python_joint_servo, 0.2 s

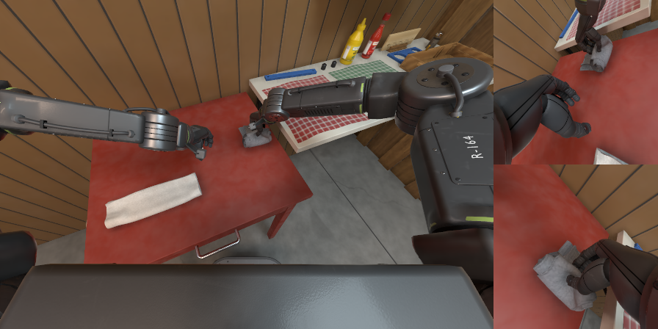R joints 95 22 -119 88 66 -40 56, 581 -37 851, -7 -4 -100, 89 44 -8, 5, tips 13 33 102, 17 51 105, 3 51 104, -11 48 103, -23 49 92. L joints 111 49 -126 132 46 -54 82, 450 129 914, 0 0 -100, -95 32 0, 41, tips 12 -13 105, 18 -66 105, 3 -66 105, -10 -66 102, -24 -68 91. Torso joints 691. Base. Head 0 57. Camera 124 1 1347, 54 0 -84, 0 -100 0
right.servo_j([1.664, 0.392, -2.078, 1.539, 1.151, -0.704, 0.975])
right.gripper.move(0.005)
right.move_thumb(0.013, 0.033, 0.102)
right.move_index(0.017, 0.051, 0.105)
right.move_middle(0.003, 0.051, 0.104)
right.move_ring(-0.011, 0.048, 0.103)
right.move_little(-0.023, 0.049, 0.092)
left.servo_j([1.935, 0.852, -2.208, 2.302, 0.795, -0.937, 1.433])
left.gripper.move(0.041)
left.move_thumb(0.012, -0.013, 0.105)
left.move_index(0.018, -0.066, 0.105)
left.move_middle(0.003, -0.066, 0.105)
left.move_ring(-0.010, -0.066, 0.102)
left.move_little(-0.024, -0.068, 0.091)
torso.move(0.691)
base.move(0.000, 0.000, 0.000)
head.move(0.002, 0.999)

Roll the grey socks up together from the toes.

right.servo_j([1.608, 0.214, -2.020, 1.165, 1.579, -0.855, 0.551])
right.gripper.move(0.000)
right.move_thumb(0.014, 0.042, 0.099)
right.move_index(0.017, 0.045, 0.103)
right.move_middle(0.003, 0.048, 0.104)
right.move_ring(-0.011, 0.047, 0.103)
left.servo_j([1.935, 0.852, -2.208, 2.302, 0.795, -0.936, 1.432])
left.gripper.move(0.040)
left.move_ring(-0.010, -0.067, 0.102)
left.move_little(-0.023, -0.068, 0.091)
head.move(0.003, 1.000)
